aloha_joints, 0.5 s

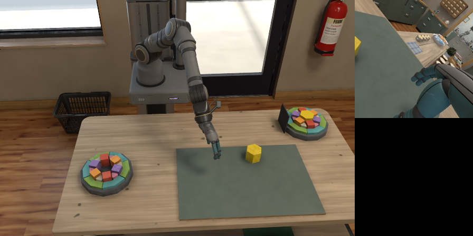R joints -48 44 -35 81 42 27 -16, 590 253 95, -1 7 -100, 96 27 1, 68, tips 12 -1 104, 20 79 106, 5 80 105. Torso joints 560. Base. Camera 1418 105 974, -75 2 -66, 3 100 -1
[-0.846, 0.760, -0.612, 1.413, 0.730, 0.479, -0.286, 0.84, 0.012, -0.001, 0.104, 0.020, 0.079, 0.106, 0.005, 0.080, 0.105, 0.560, 0.000, 0.000, 0.000]

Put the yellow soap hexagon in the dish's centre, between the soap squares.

[-1.086, 1.051, -0.798, 0.975, 0.568, 0.708, 0.219, 0.85, 0.013, -0.001, 0.104, 0.020, 0.080, 0.106, 0.005, 0.080, 0.105, 0.560, 0.000, 0.000, 0.000]
